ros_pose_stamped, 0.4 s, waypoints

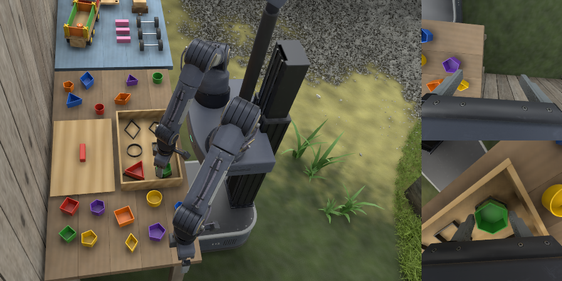R 295 138 42, 0 0 -100, 50 87 0, 66. L 300 560 202, 0 0 -100, 0 100 0, 110. Base. Camera 482 1043 1439, -23 -58 -79, -97 19 14
right_pose: {position: {x: 0.2954, y: 0.1376, z: 0.0419}, orientation: {x: 0.259, y: 0.966, z: -0.001, w: 0.001}}
right_gripper: {position: 0.0662}
left_pose: {position: {x: 0.2999, y: 0.5603, z: 0.2022}, orientation: {x: 0.000, y: -1.000, z: 0.001, w: 0.001}}
left_gripper: {position: 0.1100}
base: {forward: 0.0000, left: 0.0000, turn_left: 0.000}

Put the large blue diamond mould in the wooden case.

right_pose: {position: {x: 0.3010, y: 0.1278, z: 0.0655}, orientation: {x: 0.263, y: 0.965, z: -0.001, w: 0.001}}
right_gripper: {position: 0.0712}
left_pose: {position: {x: 0.2999, y: 0.5603, z: 0.2023}, orientation: {x: 0.000, y: -1.000, z: 0.000, w: 0.001}}
base: {forward: 0.0000, left: -0.0002, turn_left: 0.000}
